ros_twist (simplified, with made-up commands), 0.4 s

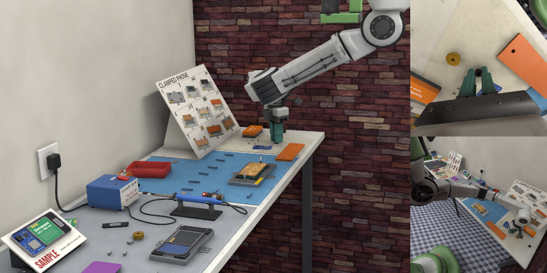R 720 -343 841, 0 0 -100, -74 68 0, 17. Base. Camera 195 1702 1448, 35 -90 -27, -93 -36 -4

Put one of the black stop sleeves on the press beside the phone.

twist: {linear: {x: 0.000, y: 0.000, z: 0.014}, angular: {x: 0.00, y: 0.00, z: 0.00}}
gripper: {position: 0.000}
cmd_vel: {linear: {x: 0.000, y: 0.000}, angular: {z: 0.000}}
